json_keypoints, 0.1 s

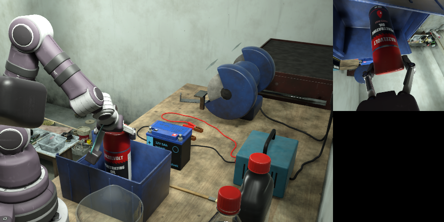R 214 93 165, 25 66 -71, -94 35 0, 64. Camera 94 -650 569, 28 86 -41, 95 -30 2
{"arm": {"points": [184.1, 13.6, 249.4, 253.4, 78.7, 164.8, 174.1, 107.9, 164.5]}}

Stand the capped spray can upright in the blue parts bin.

{"arm": {"points": [184.3, 13.8, 245.2, 247.5, 81.0, 160.4, 180.3, 105.8, 160.3]}}
